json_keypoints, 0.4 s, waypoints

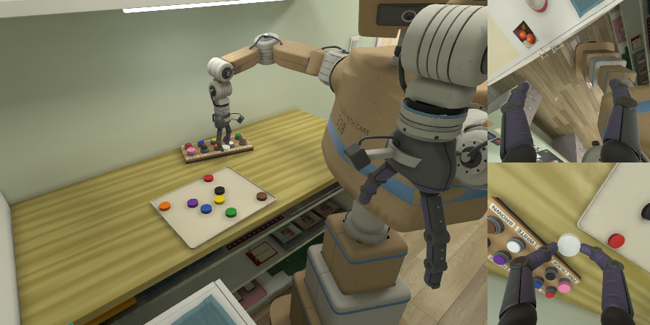R 375 -467 93, 0 1 -100, 51 86 1, 32, tips 0 -24 146, 0 24 146. L 224 341 370, 0 0 -100, 0 -100 0, 126, tips 0 75 146, 0 -74 147. Base. Camera 465 595 661, -13 -84 -52, -98 17 -3
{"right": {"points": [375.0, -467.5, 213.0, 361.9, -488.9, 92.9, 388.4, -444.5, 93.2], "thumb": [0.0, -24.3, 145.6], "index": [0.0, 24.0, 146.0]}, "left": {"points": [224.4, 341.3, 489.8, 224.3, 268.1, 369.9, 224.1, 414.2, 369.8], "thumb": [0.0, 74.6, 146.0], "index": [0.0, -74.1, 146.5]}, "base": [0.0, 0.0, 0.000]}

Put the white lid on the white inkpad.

{"right": {"points": [348.3, -556.1, 205.3, 338.2, -572.0, 85.3, 357.6, -539.7, 85.3], "thumb": [0.0, -17.8, 143.6], "index": [0.0, 16.0, 144.0]}, "left": {"points": [224.9, 341.0, 489.9, 224.6, 267.8, 370.0, 224.5, 413.9, 369.8]}}
